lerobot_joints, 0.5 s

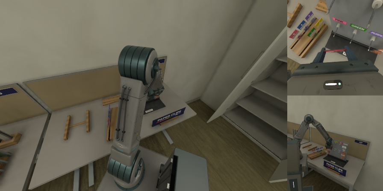R joints 90 20 -3 121 54 44 -117, 160 -447 227, 54 -15 -83, -29 -96 -2, 64. Torso joints 610. Base. Head -69 43. Camera -47 72 787, 26 -69 -68, -94 -35 0
{"j1.pos": 90.0, "j2.pos": 20.5, "j3.pos": -3.2, "j4.pos": 121.3, "j5.pos": 53.7, "j6.pos": 44.3, "j7.pos": -117.3, "grip.pos": 58, "t1.pos": 610.2, "forward.pos": 0.0, "left.pos": 0.0, "turn_left.pos": 0.0, "pan.pos": -69.3, "tilt.pos": 42.8}

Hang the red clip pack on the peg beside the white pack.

{"j1.pos": 89.3, "j2.pos": 22.8, "j3.pos": -8.9, "j4.pos": 109.7, "j5.pos": 54.1, "j6.pos": 42.2, "j7.pos": -98.0, "grip.pos": 56, "t1.pos": 610.1, "forward.pos": 0.0, "left.pos": 0.0, "turn_left.pos": 0.0, "pan.pos": -69.2, "tilt.pos": 42.8}
